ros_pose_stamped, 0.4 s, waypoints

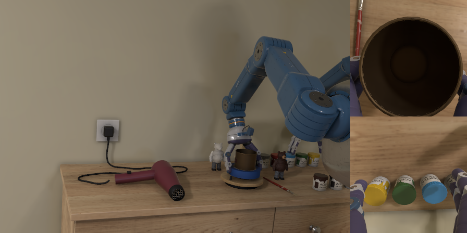R 659 -225 82, 0 0 -100, 0 100 0, 126, tips 0 -75 146, 12 74 147, -12 74 147. L 530 137 57, -43 -5 -90, -9 100 -1, 104, tips 0 61 146, 12 -60 147, -12 -59 147. Camera -707 858 467, 93 -33 -17, -33 -94 8
right_pose: {position: {x: 0.6588, y: -0.2248, z: 0.0816}, orientation: {x: 0.000, y: -1.000, z: 0.000, w: 0.002}}
right_gripper: {position: 0.1261}
right_thumb: {thumb_x: 0.0000, thumb_y: -0.0749, thumb_z: 0.1456}
right_index: {index_x: 0.0115, index_y: 0.0736, index_z: 0.1467}
right_middle: {middle_x: -0.0115, middle_y: 0.0736, middle_z: 0.1467}
left_pose: {position: {x: 0.5295, y: 0.1365, z: 0.0566}, orientation: {x: 0.041, y: -0.974, z: 0.016, w: 0.223}}
left_gripper: {position: 0.1038}
left_thumb: {thumb_x: 0.0000, thumb_y: 0.0615, thumb_z: 0.1457}
left_index: {index_x: 0.0115, index_y: -0.0596, index_z: 0.1470}
left_middle: {middle_x: -0.0115, middle_y: -0.0594, middle_z: 0.1470}

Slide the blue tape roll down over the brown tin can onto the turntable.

right_pose: {position: {x: 0.6589, y: -0.2248, z: 0.0816}, orientation: {x: 0.000, y: -1.000, z: 0.000, w: 0.001}}
left_pose: {position: {x: 0.5294, y: 0.1370, z: 0.0451}, orientation: {x: 0.042, y: -0.974, z: 0.016, w: 0.224}}
left_gripper: {position: 0.0886}
left_thumb: {thumb_x: 0.0000, thumb_y: 0.0522, thumb_z: 0.1469}
left_index: {index_x: 0.0115, index_y: -0.0526, index_z: 0.1480}
left_middle: {middle_x: -0.0115, middle_y: -0.0524, middle_z: 0.1480}
